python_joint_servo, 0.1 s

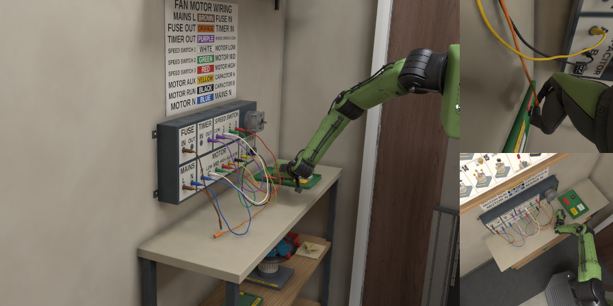R joints -51 57 64 -63 80, -80 -751 51, -79 -34 -52, 35 -93 9, 0, tips 17 36 106, 19 58 108, 7 44 68, -10 40 60. Torso joints 846. Base. Camera 1421 387 647, -69 -67 -25, -70 71 2
arm.servo_j([-0.898, 0.992, 1.117, -1.101, 1.402])
arm.gripper.move(0.000)
arm.move_thumb(0.017, 0.036, 0.106)
arm.move_index(0.019, 0.058, 0.108)
arm.move_middle(0.007, 0.044, 0.068)
arm.move_ring(-0.010, 0.040, 0.060)
torso.move(0.846)
base.move(0.000, 0.000, 0.000)

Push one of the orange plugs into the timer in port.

arm.servo_j([-0.905, 0.997, 1.128, -1.122, 1.404])
arm.move_thumb(0.018, 0.042, 0.102)
arm.move_index(0.020, 0.050, 0.104)
arm.move_middle(0.007, 0.044, 0.065)
arm.move_ring(-0.010, 0.041, 0.057)
